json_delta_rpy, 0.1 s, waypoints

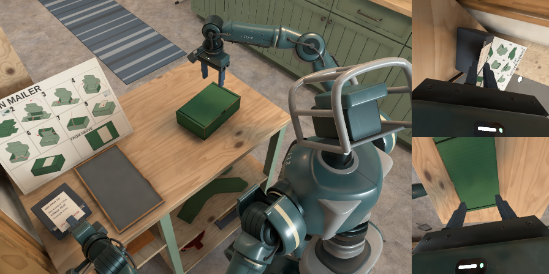R 554 -45 1012, 0 0 -100, 99 15 0, 65. L 423 595 935, 94 13 -33, 32 5 94, 14. Base. Camera -111 542 1761, 49 -40 -77, -65 -76 -2

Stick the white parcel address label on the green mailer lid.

{"right": {"position": {"x": -0.7, "y": 0.2, "z": -0.3}}, "left": {"position": {"x": 5.0, "y": 0.8, "z": 5.0}, "rotation": {"roll": -0.1, "pitch": 0.3, "yaw": -0.1}, "grip": 0.00}, "base": {"forward": 0.0, "left": -0.4, "turn_left": 0.0}}
